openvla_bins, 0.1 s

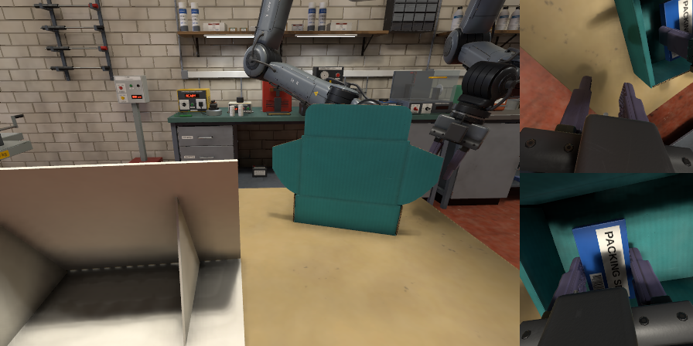R 261 58 701, -3 97 23, -96 -9 25, 53. L 421 -7 635, -24 88 41, -68 -45 58, 36. Base. Camera 364, -1 -93 -36

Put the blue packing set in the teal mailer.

128 136 131 128 128 128 118 128 128 128 128 128 128 98 128 128 128
